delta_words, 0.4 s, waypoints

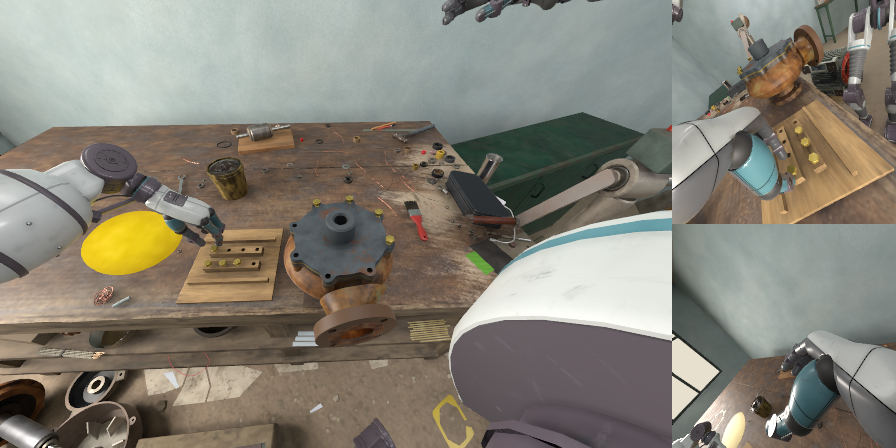R 280 51 662, -88 38 -30, -31 2 95, 84, tips 21 6 153, 30 110 155, 6 110 155. L -348 486 376, 4 100 -1, -100 4 -3, 12, tips 21 -35 153, 23 -81 155, 8 -54 93. Base. Head -38 48. Camera 557, 0 74 67, 100 0 0

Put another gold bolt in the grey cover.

R right 0 close 1t500500500i500500500m500501500 L right 2 down 23 tipaway 0 close 1t500500500i500500500m500500500 B500500500
